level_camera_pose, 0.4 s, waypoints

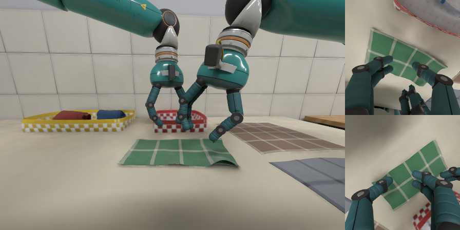R 59 77 229, -30 95 -3, -81 -24 53, 39, tips 0 -29 145, 12 28 147, -12 27 147. L -10 78 309, 3 99 -10, 94 0 34, 39, tips 0 29 146, 12 -28 147, -12 -27 146. Base. Head -3 12. Camera 933, 0 21 98, 100 0 0
R515519307470595497419476553039t500500500i500500500m500500500 L498520327503599490594500534039t500500500i500500500m500500500 B500500500 E500500

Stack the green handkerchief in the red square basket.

R509522307485599502406485530041t500498500i500502500m500501499 L501522329501599489599500516041t500501500i500499500m500499500
